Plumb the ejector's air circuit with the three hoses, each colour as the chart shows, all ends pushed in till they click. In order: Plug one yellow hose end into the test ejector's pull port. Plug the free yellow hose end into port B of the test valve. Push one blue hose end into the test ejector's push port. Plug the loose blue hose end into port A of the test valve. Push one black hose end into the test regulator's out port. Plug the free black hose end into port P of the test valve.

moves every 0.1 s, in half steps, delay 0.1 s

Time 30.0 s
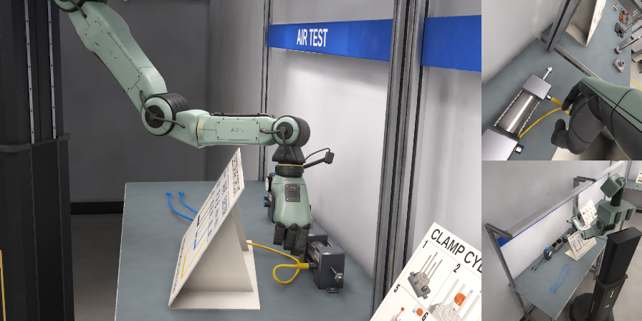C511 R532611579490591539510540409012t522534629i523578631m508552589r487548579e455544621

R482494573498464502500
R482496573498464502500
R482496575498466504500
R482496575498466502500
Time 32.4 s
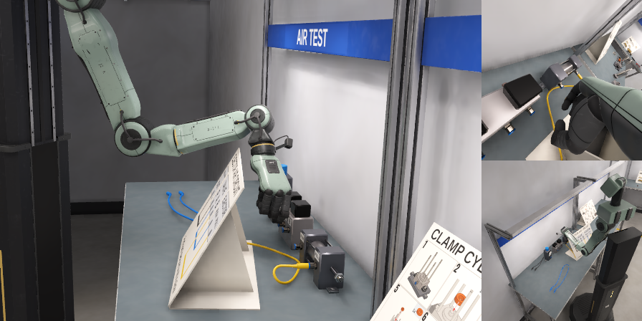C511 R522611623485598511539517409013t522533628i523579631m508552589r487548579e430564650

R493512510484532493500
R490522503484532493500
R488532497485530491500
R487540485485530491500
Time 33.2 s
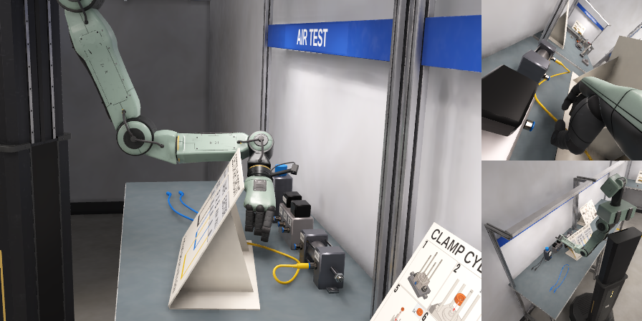C511 R518627620499600493494493400013t522533628i523579631m508552589r487548579e430564653

R498544496
R498524500
hold
R500500500500500500500
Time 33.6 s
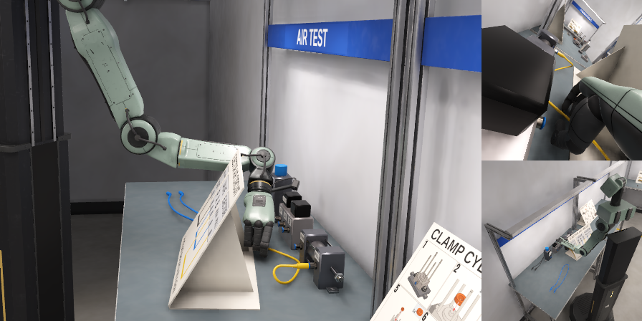C511 R519635618499600491492491401013t522534628i523579631m508552589r487548579e433563653

R500500500
hold
hold
Rt500501500i500498499
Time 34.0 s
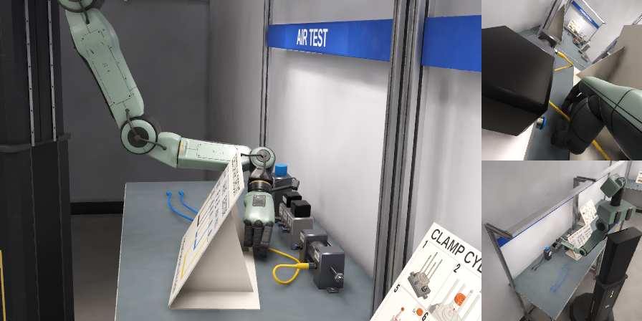C511 R519635618499600491492491401013t522533628i523579631m508552589r487548579e433563653

Rt500505501i500495500
Rt500505500
Ri501495500
Ri501495500
Rt500501500i501495500
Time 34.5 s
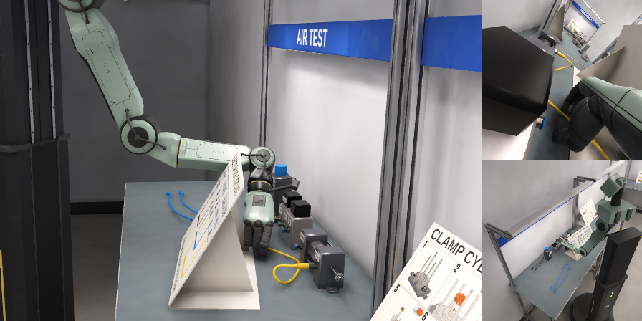C511 R518635618499600491492491401006t522538629i524574631m508552589r487548579e433563653

Rt500501500i500495500
Rt500502500i500495500
Rt500504500i500495500
Rt500504500i501495500
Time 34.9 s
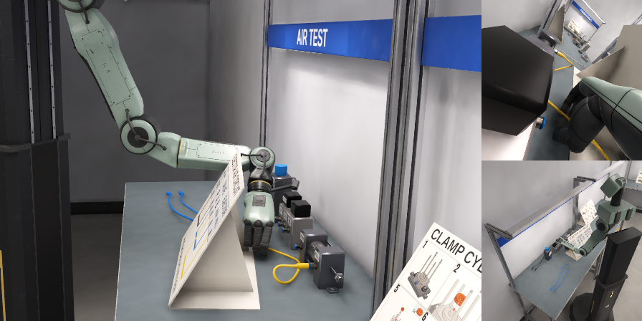C511 R518635618499600491492491401001t522540629i524568631m508552589r487548579e433563653

Rt500504500i501495499
Rt500504500i501495499
Rt500504500i500495499
Rt500505500
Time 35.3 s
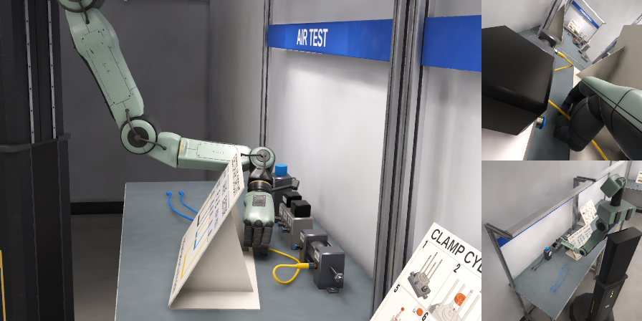C511 R518635618499600491492491401000t522543629i525563631m508552589r487548579e433563653

R500498500t501503498i501497498
R502484506500502500500t502508496i502493495m500500497r500500497
R503470512502506500500t502512494i502489493m500500496
R506458523504508498500t502512494i502489493r500500496
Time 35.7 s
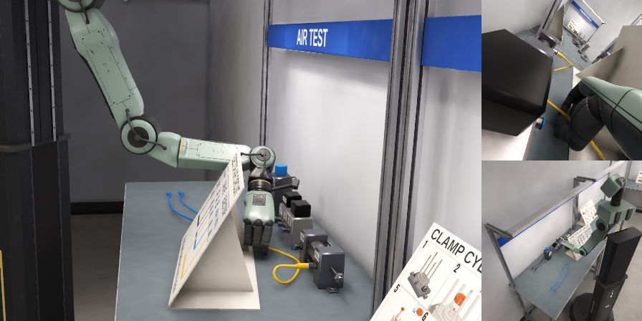C511 R519633619499600491491491401000t522544629i526562631m508552589r487549579e433563654

R506456531506510498500m500500496r500500497
R499466542508516499500m500500496r500500497
R492482550510520499500i502490495m500500496r500500497
R490492553512522499500m500500496r500501497
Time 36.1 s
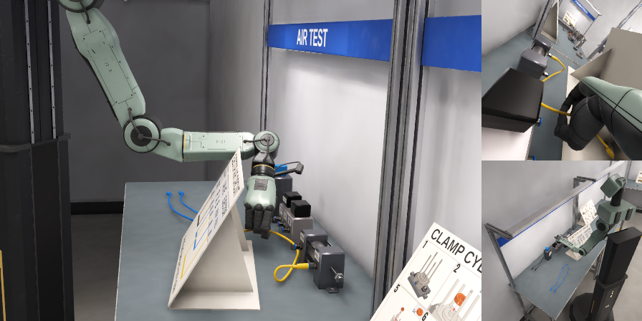C511 R519625626500600496482496402000t522546627i526561629m508553583r487549574e435562655

R488496555512524499500m500500496r500501497
R486504557510524499500m500500496r500501497
R486510557506524500500r500501497
R486518553502526502500m500501498
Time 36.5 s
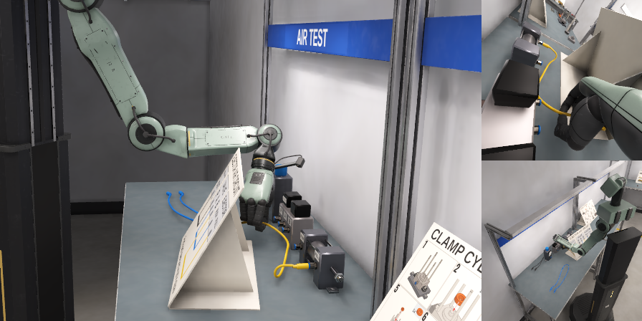C511 R517624638502600503465504407000t522546627i526561629m508553578r487550570e437561658

R484526551500526502500r500501498
R484528551498526504500m500501499r500501499
R484528549496526504500
R487524541498522504500
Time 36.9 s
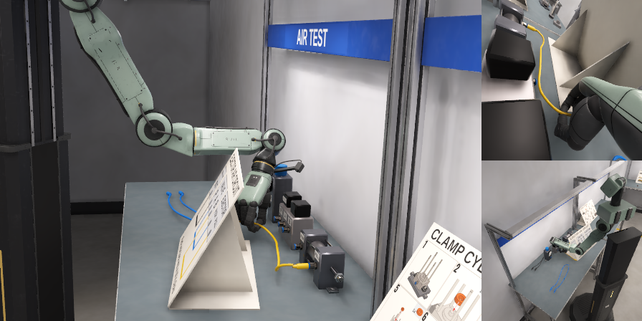C511 R513630650501600502446503416000t522546627i526561629m508554576r486551568e442558662

R490518531498516502500
R495508518t502510496i502491495
R498502506500502500500t502510495
hold
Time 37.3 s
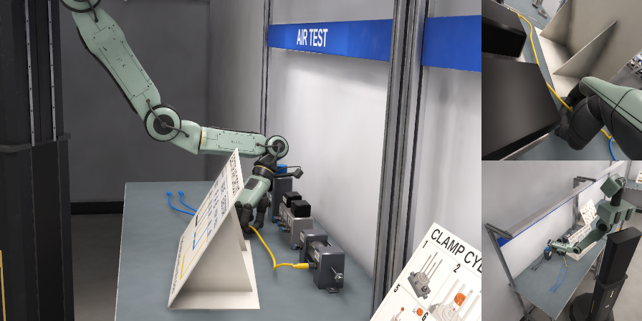C511 R511634657500600499436500423000t522547628i526559629m508554576r486551568e446556665

Rt502511495i502490494
hold
hold
hold
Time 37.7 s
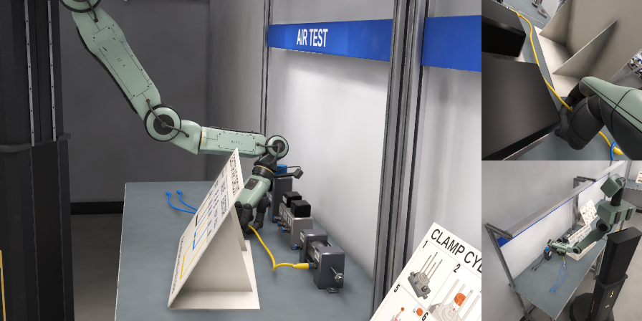C511 R511634657500600500436500423000t522547628i526560630m508554576r486551568e446556665

R500500500
hold
hold
hold
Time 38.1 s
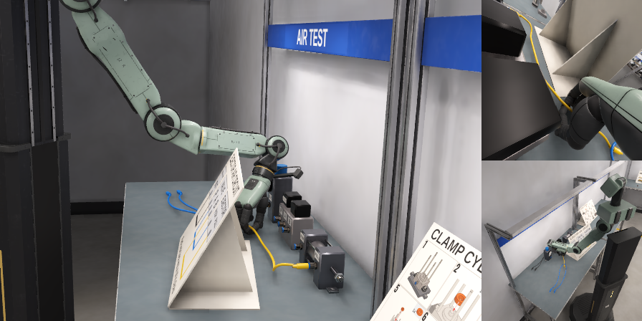C511 R511634657500600500436500423000t522547628i526560630m508554576r486551568e446555665

R505494488503502492500
R508488473507502486500
R509486463509504481500
R513486457508506477500
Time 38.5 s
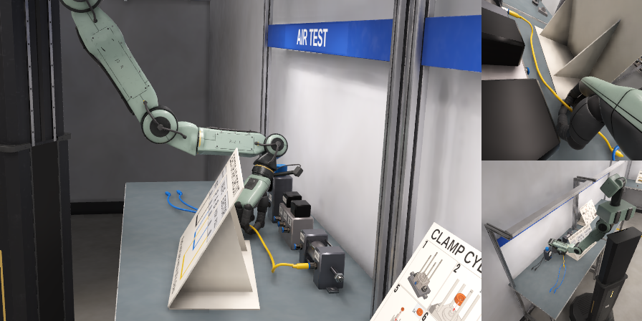C511 R512632654505600503435505424000t522547629i526560630m508554576r486551568e443558663

R513486455508506475500
R513484457508506475500
R513484459506508474500
R511486459504510472500
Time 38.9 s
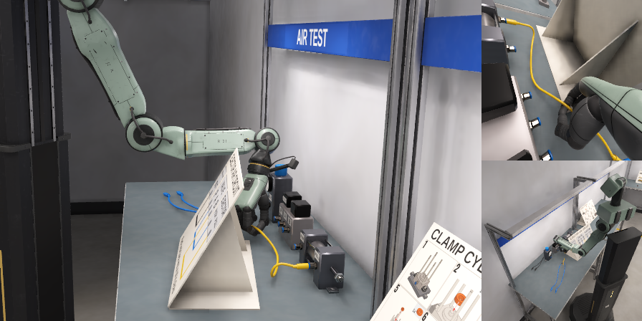C511 R516629645524597509435523428000t522547629i526560630m508554576r486551568e434562657

R509488463502508476500
R506490470501506482500
R505494484501504488500
hold
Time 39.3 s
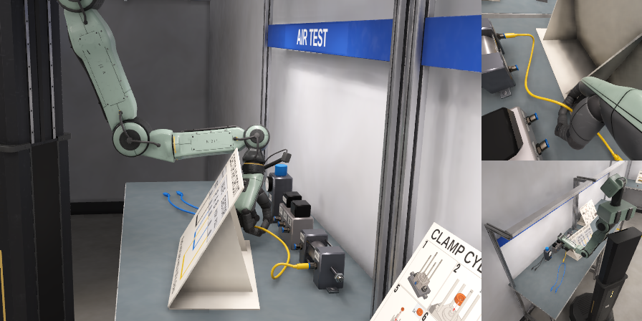C511 R519626636541591510436536433000t522547629i526560630m508554576r486551568e427565654

hold
hold
hold
hold
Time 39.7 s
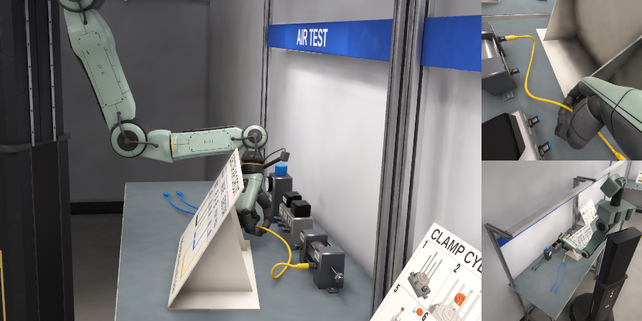C511 R520626636543590510436538433000t522547629i526560630m508554576r486551568e426565654

hold
hold
hold
hold
